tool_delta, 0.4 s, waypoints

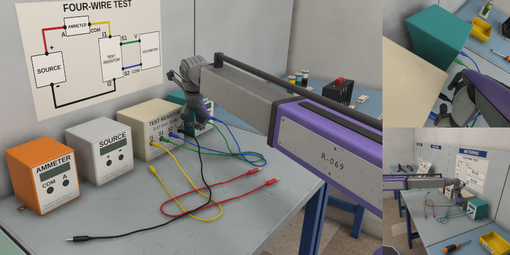R -22 469 1047, -42 88 -19, 60 43 67, 17, tips 17 23 104, 17 73 105, 6 36 87, -9 31 78, -18 32 70. Base. Camera 532, 0 40 92, 100 0 0

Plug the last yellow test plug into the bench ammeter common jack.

R472430503481505503501t500499500i500501500m500500500r500500500l500500500 B500500500
